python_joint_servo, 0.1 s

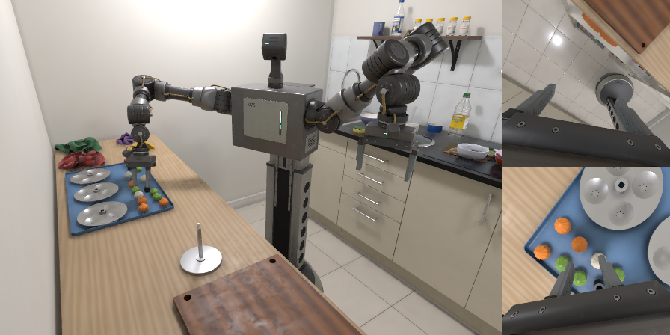R joints 111 59 -124 115 -56 -3 -65, 505 -372 78, 25 14 -96, 48 -88 -1, 44. L joints -8 133 8 106 -73 40 119, 388 527 320, 0 0 -100, 0 -100 0, 110. Torso joints 736. Base. Camera 1187 655 643, -76 -52 -39, -57 82 0
right.servo_j([1.945, 1.030, -2.170, 2.011, -0.977, -0.060, -1.142])
right.gripper.move(0.044)
left.servo_j([-0.138, 2.329, 0.146, 1.852, -1.280, 0.703, 2.072])
left.gripper.move(0.110)
torso.move(0.736)
base.move(0.000, 0.000, 0.000)

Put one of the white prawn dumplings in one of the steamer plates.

right.servo_j([1.906, 1.070, -2.159, 1.992, -0.970, -0.124, -1.071])
left.servo_j([-0.139, 2.326, 0.145, 1.853, -1.278, 0.699, 2.072])
torso.move(0.738)
